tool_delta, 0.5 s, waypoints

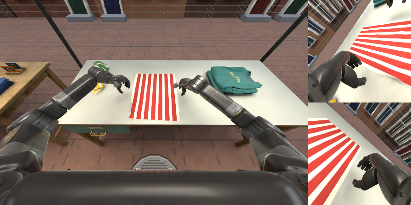R 195 541 493, 0 99 12, -4 -12 99, 45, tips 15 17 125, 21 77 126, 4 76 125, -12 77 122, -28 79 109. L -203 530 495, 3 100 2, -58 3 -81, 44, tips 14 -17 124, 21 -76 125, 4 -76 125, -12 -77 122, -28 -79 109. Base. Head 0 54. Camera 1447, 0 81 58, 100 0 0

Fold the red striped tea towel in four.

R521559558513500505499t500500499i500500500m500500500r500500500l500500500 L493427561496498433500t500500500i500501501m500500500r500500500l500500500 E499500
